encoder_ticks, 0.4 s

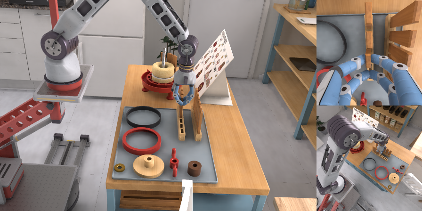R joints 13 36 102 0 42 -14, 779 -129 136, 0 0 -100, 100 0 0, 4, tips 18 -11 146, 18 9 146, -18 5 145, -18 -5 146. Torso joints 503. Base. Camera 645 -1350 859, 2 85 -53, 100 1 5
2199,2462,3207,2050,2524,1894,4,18,-11,146,18,9,146,-18,5,145,-18,-5,146,503,0,0,2048

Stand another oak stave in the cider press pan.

2200,2426,3198,2050,2568,1894,0,18,22,125,18,-34,112,-18,-35,112,-18,35,112,503,0,0,2048
